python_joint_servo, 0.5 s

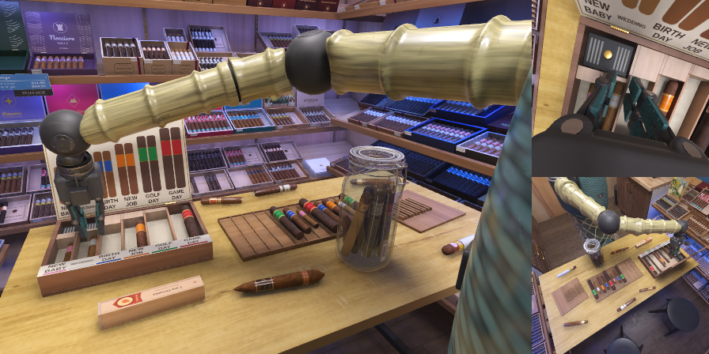R joints 90 9 73 70 80 72 -97, 908 95 820, 25 -8 -96, -31 -95 0, 23. Torso joints 633. Base. Camera 156 228 1189, 70 -62 -36, -66 -76 1
arm.servo_j([1.574, 0.160, 1.273, 1.230, 1.396, 1.251, -1.691])
arm.gripper.move(0.023)
torso.move(0.633)
base.move(0.000, 0.000, 0.000)

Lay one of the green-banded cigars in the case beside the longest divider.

arm.servo_j([1.615, 0.301, 1.279, 1.385, 1.429, 1.319, -1.711])
torso.move(0.635)
